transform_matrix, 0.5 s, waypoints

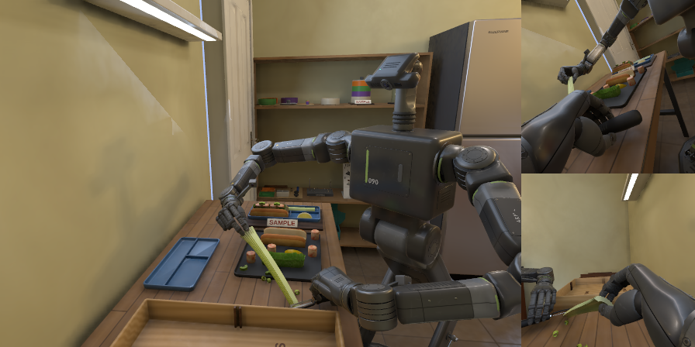R 478 -192 1000, 6 87 -49, 76 27 59, 7, tips 15 33 124, 24 54 125, 6 55 126, -10 43 56, -22 42 51. L 398 69 891, -29 -46 -84, 10 86 -50, 20, tips 11 -30 123, 22 -64 126, 4 -66 126, -12 -67 123, -23 -48 104. Base. Camera 967 535 1404, -58 -77 -26, -79 61 -2
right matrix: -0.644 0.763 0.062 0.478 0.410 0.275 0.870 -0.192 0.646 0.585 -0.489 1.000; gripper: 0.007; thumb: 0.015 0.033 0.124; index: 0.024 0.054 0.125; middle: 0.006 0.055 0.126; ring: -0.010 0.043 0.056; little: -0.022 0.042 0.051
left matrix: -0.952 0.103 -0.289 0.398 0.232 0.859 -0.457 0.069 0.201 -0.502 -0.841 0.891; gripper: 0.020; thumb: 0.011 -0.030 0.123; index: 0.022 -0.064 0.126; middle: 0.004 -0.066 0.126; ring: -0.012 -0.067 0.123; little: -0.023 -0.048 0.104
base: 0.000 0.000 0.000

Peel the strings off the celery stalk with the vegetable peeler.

right matrix: -0.643 0.764 0.062 0.478 0.410 0.274 0.870 -0.193 0.648 0.584 -0.489 1.000; gripper: 0.000; thumb: 0.018 0.049 0.119; index: 0.023 0.049 0.122; middle: 0.006 0.047 0.123; ring: -0.011 0.044 0.055
left matrix: -0.950 0.096 -0.297 0.402 0.228 0.861 -0.454 0.079 0.212 -0.499 -0.840 0.897; gripper: 0.005; thumb: 0.017 -0.057 0.112; index: 0.020 -0.053 0.122; middle: 0.004 -0.056 0.122; ring: -0.011 -0.056 0.120; little: -0.022 -0.043 0.102
